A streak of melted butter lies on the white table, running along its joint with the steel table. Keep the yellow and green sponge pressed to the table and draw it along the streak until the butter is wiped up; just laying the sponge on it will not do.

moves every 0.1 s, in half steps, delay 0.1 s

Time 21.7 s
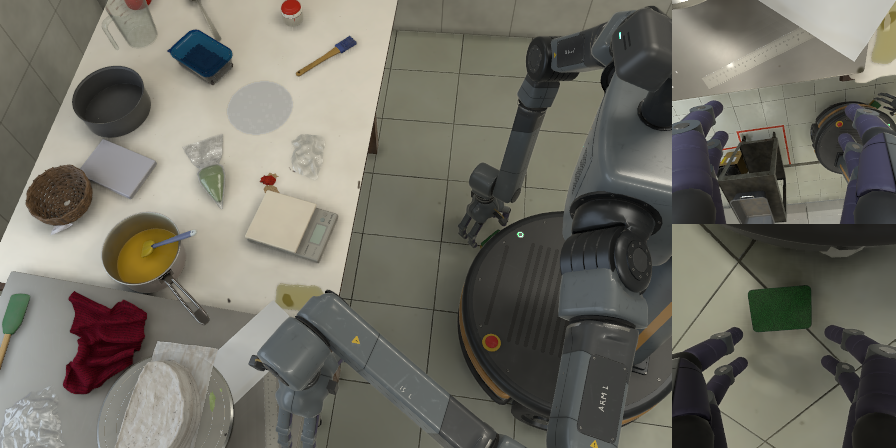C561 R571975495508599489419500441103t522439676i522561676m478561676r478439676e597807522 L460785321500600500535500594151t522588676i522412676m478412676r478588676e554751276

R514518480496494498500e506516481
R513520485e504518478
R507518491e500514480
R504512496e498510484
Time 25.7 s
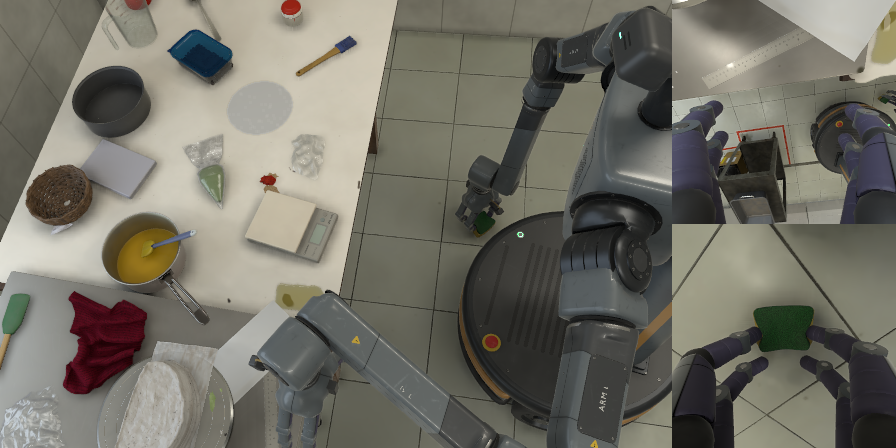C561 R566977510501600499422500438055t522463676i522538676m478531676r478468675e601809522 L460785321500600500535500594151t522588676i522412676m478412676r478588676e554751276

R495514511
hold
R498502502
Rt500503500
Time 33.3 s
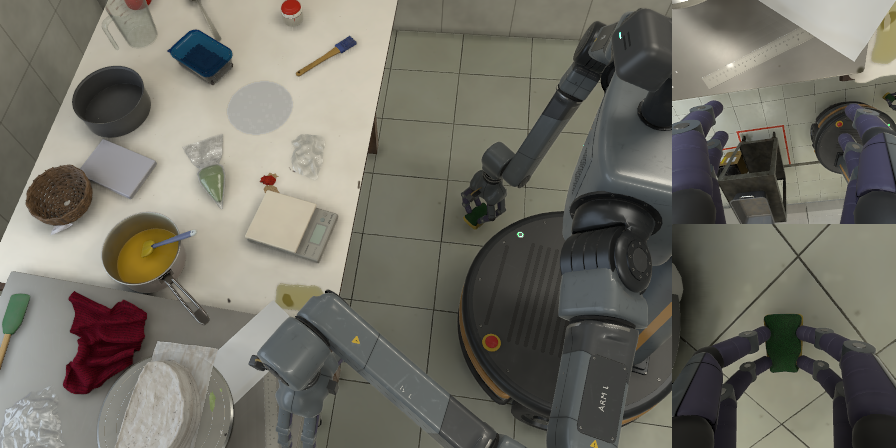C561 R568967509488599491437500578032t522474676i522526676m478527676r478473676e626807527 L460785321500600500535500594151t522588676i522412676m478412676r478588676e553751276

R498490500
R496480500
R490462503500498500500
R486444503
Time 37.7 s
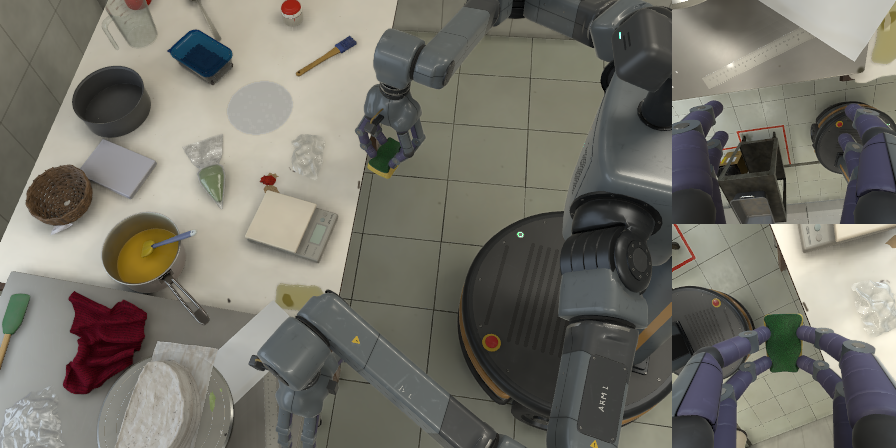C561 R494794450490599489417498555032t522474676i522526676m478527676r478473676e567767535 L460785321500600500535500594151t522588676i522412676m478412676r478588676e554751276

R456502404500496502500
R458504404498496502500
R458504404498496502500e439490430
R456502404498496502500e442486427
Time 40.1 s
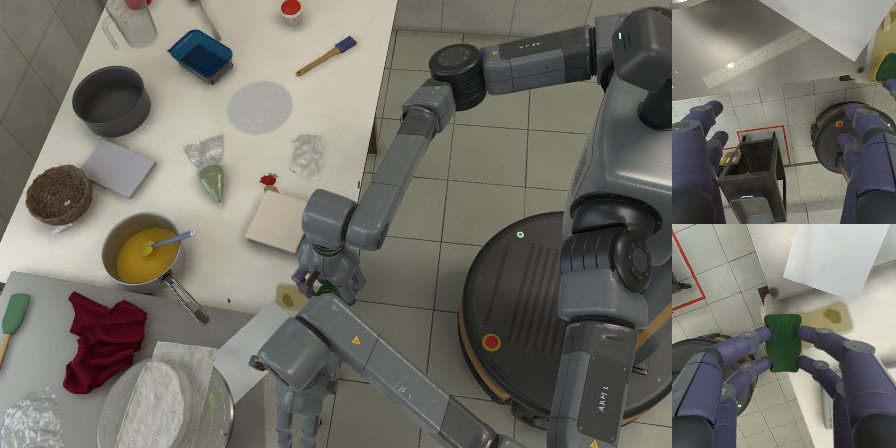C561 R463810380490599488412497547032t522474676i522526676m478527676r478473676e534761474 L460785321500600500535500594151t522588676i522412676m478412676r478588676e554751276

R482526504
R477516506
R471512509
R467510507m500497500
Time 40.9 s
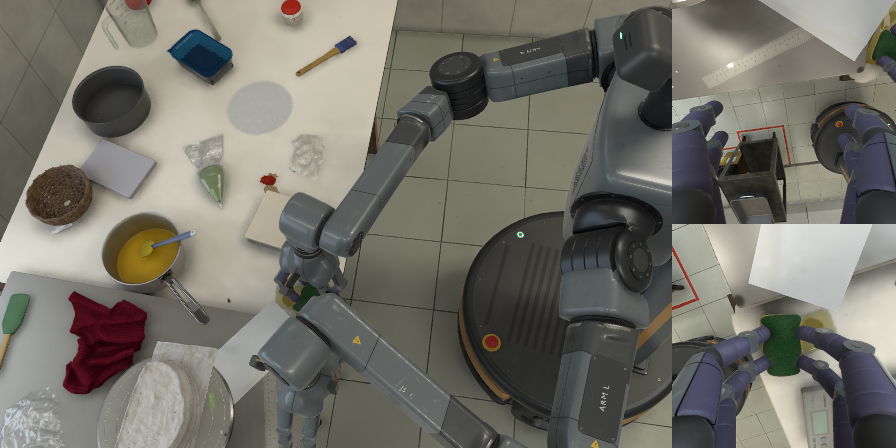C561 R452813382490599488412497547033t522474676i522526676m478526676r478472676e534760468 L460785321500600500535500594151t522588676i522412676m478412676r478588676e554751276

R467506507
R469506507
R467506509
R467506509
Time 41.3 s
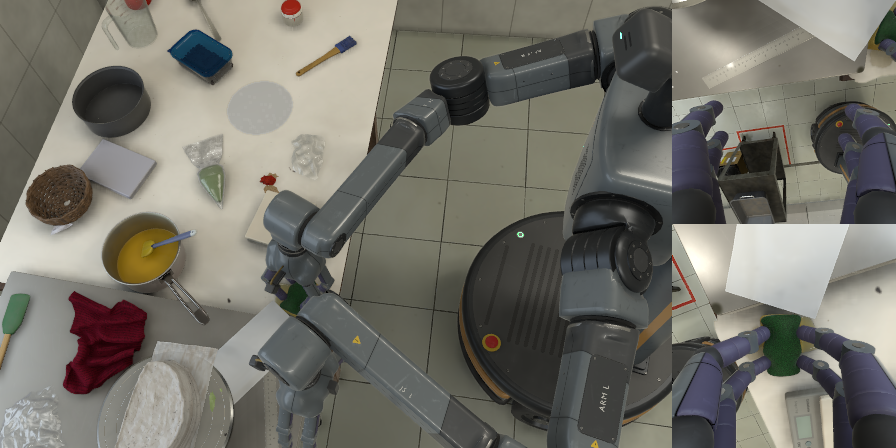C561 R445813384490599488412497547033t522474676i522526676m478527676r478472676e533757462 L460785321500600500535500594151t522588676i522412676m478412676r478588676e553751276

R467506511500500502500
R469506511498500502500
R469506515496500504500
R469506515494500505500
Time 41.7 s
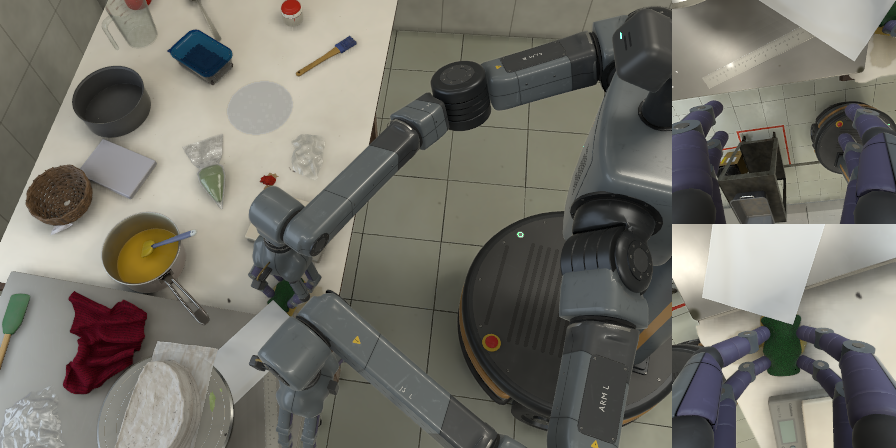C561 R439813385490599486412497547033t522474676i522526676m478527676r478472676e533755458 L460785321500600500535500594151t522588676i522412676m478412676r478588676e553751276

R471506515
R477504512496500502500
R487504509
hold
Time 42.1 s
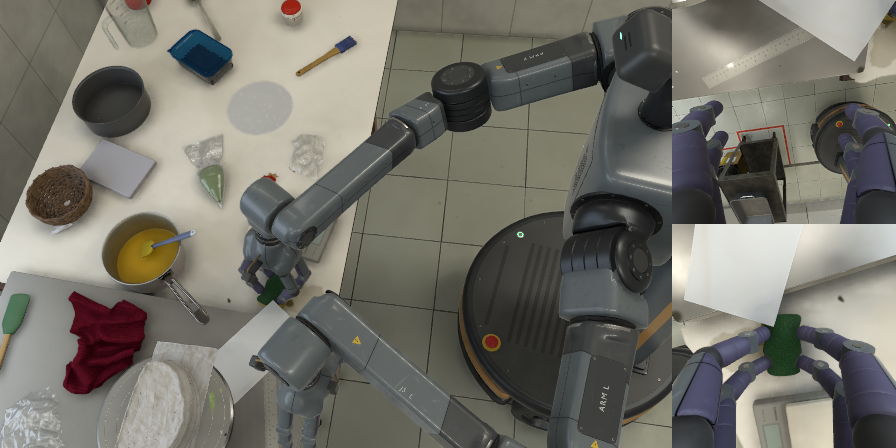C561 R434813388488598483412497547033t522474676i522526676m478526676r478472676e533755457 L460785321500600500535500594151t522588676i522412676m478412676r478588676e554751276

hold
hold
R496500504t500500499i500500499m500499500r500502500
R497494506t500490500i500511500m500510500r500492500
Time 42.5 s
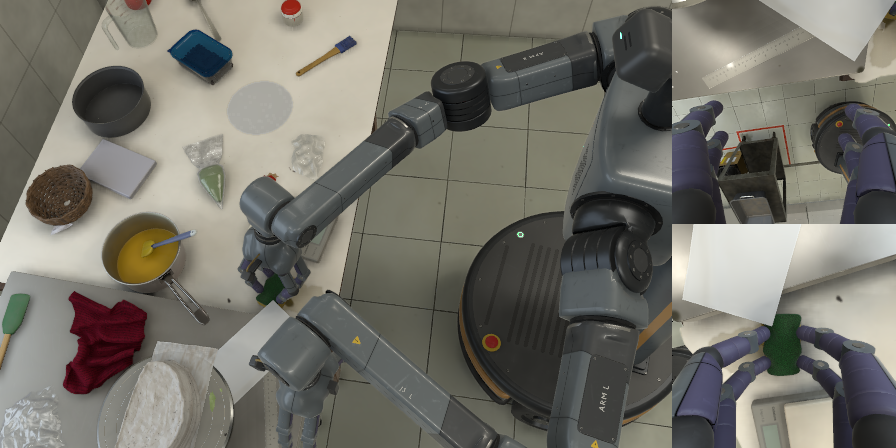C561 R434813388488598483412497547033t522474676i522526676m478527676r478472676e533755457 L460785321500600500535500594151t522588676i522412676m478412676r478588676e554751276

R499492506t500479500i500522500m500521500r500481500e499490512
R501490506t500478500i500523500m500523499r500479499e499492514
Rt500484499m500517499r500483499
R502494500t500493499m500508499r500492499
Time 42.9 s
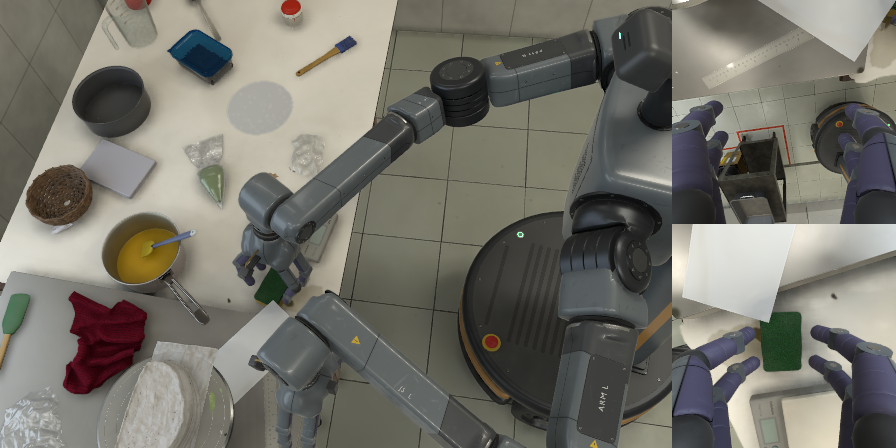C561 R434811389488598483412497547075t522452676i522547676m478547676r478453676e533753459 L460785321500600500535500594151t522588676i522412676m478412676r478588676e553751276

R502486500r500497500
R504472504
R509452507
R513436511
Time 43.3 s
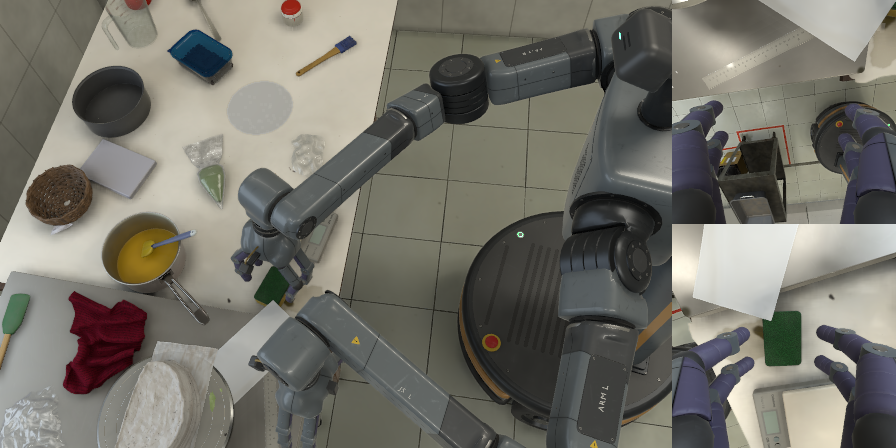C561 R434806390488598483412497547084t522448676i522551676m478552676r478448676e533752460 L460785321500600500535500594151t522588676i522412676m478412676r478588676e553751276

R523428514
R532428515
R534434515e500484544
R533446513e500480540
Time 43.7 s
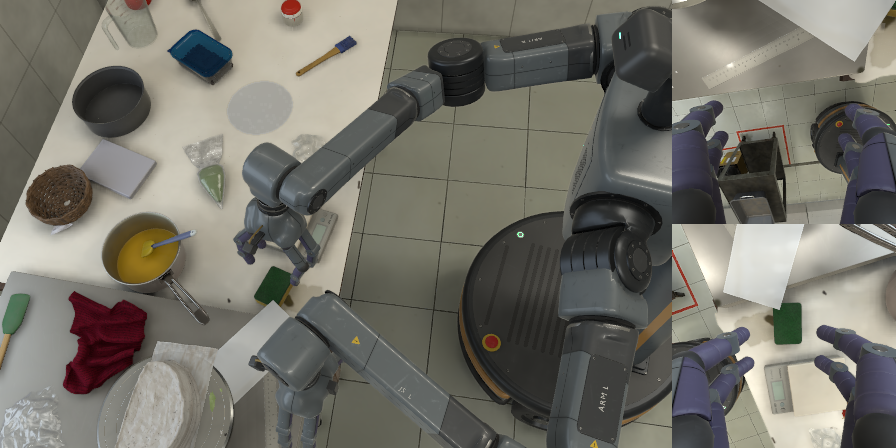C561 R441789393487598483412496547084t522448676i522551676m478552676r478448676e532748471 L460785321500600500535500594151t522588676i522412676m478412676r478588676e554751276

R525462510e500490524
R515478505e501496510
R506490501
hold
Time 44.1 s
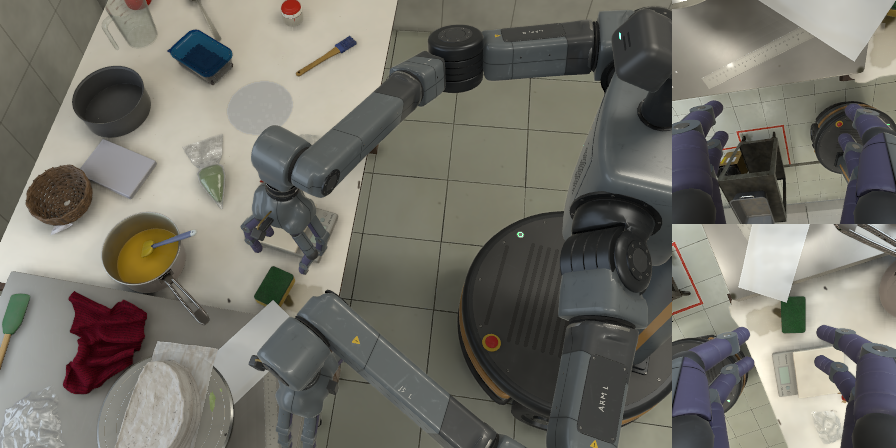C561 R445783394487598483412497547084t522448676i522551676m478552676r478448676e532747475 L460785321500600500535500594151t522588676i522412676m478412676r478588676e553751276

R500500500500500500500
hold
hold
hold
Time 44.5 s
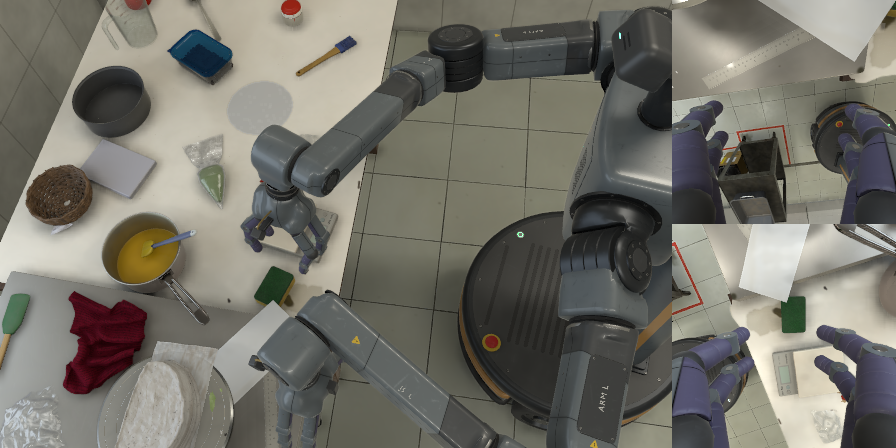C561 R445783394487598483412497547084t522448676i522551676m478552676r478448676e532747474 L460785321500600500535500594151t522588676i522412676m478412676r478588676e553751276

hold
hold
hold
hold
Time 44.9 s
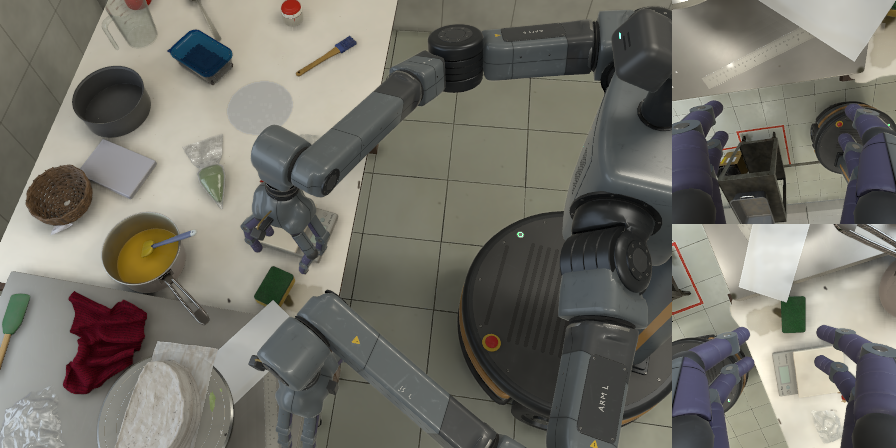C561 R445783394487598483412497547084t522448676i522551676m478552676r478448676e532747474 L460785321500600500535500594151t522588676i522412676m478412676r478588676e553751276

hold
hold
hold
hold
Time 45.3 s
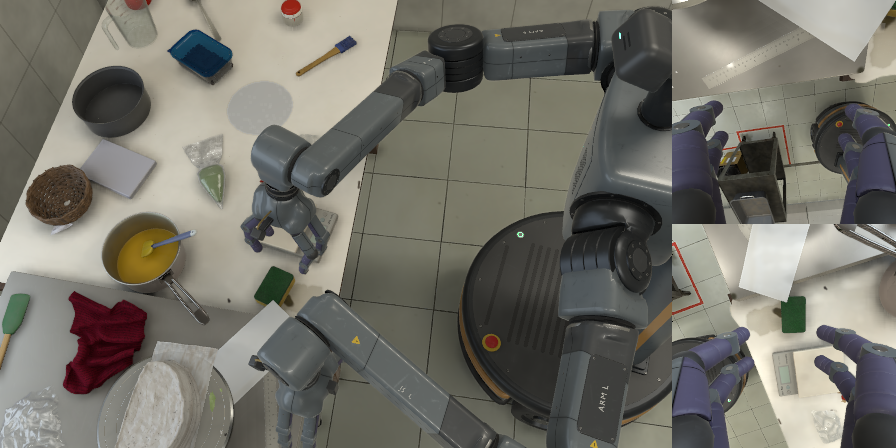C561 R445783394487598483412497547084t522448676i522551676m478552676r478448676e532747474 L460785321500600500535500594151t522588676i522412676m478412676r478588676e553751276

hold
hold
hold
hold
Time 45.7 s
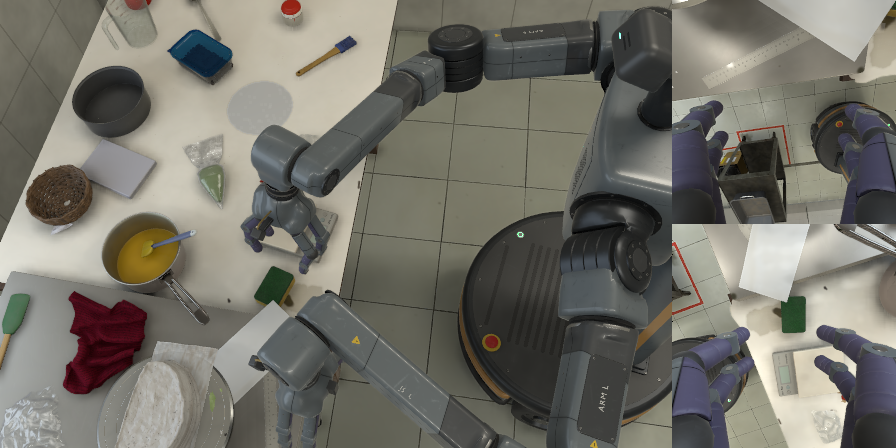C561 R445783394487598483412497547084t522448676i522551676m478552676r478448676e532747474 L460785321500600500535500594151t522588676i522412676m478412676r478588676e553751276

done
